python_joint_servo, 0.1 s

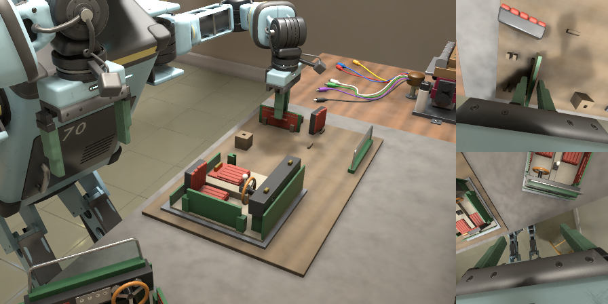R joints 153 45 -89 115 123 -102 74, 389 -188 237, 0 0 -100, 0 -100 0, 110. L joints 122 95 -85 131 -85 96 -135, 334 430 54, 0 0 -100, 16 -99 0, 21. Torso joints 376. Base. Camera 925 -559 609, -52 68 -51, 78 62 2
right.servo_j([2.675, 0.787, -1.557, 2.011, 2.144, -1.773, 1.287])
right.gripper.move(0.110)
left.servo_j([2.130, 1.661, -1.482, 2.285, -1.481, 1.676, -2.348])
left.gripper.move(0.021)
torso.move(0.376)
base.move(0.000, 0.000, 0.000)

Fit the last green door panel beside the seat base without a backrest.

left.servo_j([2.130, 1.663, -1.483, 2.292, -1.489, 1.673, -2.345])
left.gripper.move(0.000)
